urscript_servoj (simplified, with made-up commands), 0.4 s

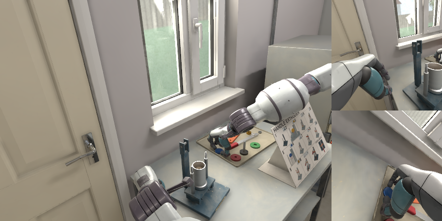R joints 60 66 -67 89 26 -57 87, 680 -573 2, 0 -4 -100, 75 -66 2, 18, tips 24 31 133, 25 85 134, 9 54 83. L joints 67 13 -53 70 63 -37 1, 833 -164 116, 0 -48 -88, -79 54 -30, 20, tips 22 -38 153, 30 -78 154, 6 -78 155. Torso joints 490. Base. Camera 575 329 663, 34 -84 -42, -94 -33 -9
right: servoj([1.0442, 1.1486, -1.1763, 1.5600, 0.4584, -0.9886, 1.5163])
right: rq_move(217)
right: set_thumb([0.024, 0.031, 0.133])
right: set_index([0.025, 0.085, 0.134])
right: set_middle([0.009, 0.054, 0.083])
left: servoj([1.1653, 0.2284, -0.9244, 1.2277, 1.1005, -0.6504, 0.0150])
left: rq_move(213)
left: set_thumb([0.022, -0.038, 0.153])
left: set_index([0.030, -0.078, 0.154])
left: set_middle([0.006, -0.078, 0.155])
set_torso([0.490])
set_base([0.000, 0.000, 0.0000])

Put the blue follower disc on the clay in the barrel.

right: servoj([1.0446, 1.1539, -1.1749, 1.5680, 0.4640, -0.9943, 1.5118])
right: rq_move(224)
right: set_thumb([0.025, 0.033, 0.132])
right: set_index([0.026, 0.081, 0.134])
right: set_middle([0.009, 0.055, 0.082])
left: servoj([1.1655, 0.2287, -0.9243, 1.2286, 1.0999, -0.6508, 0.0158])
left: set_middle([0.005, -0.078, 0.154])
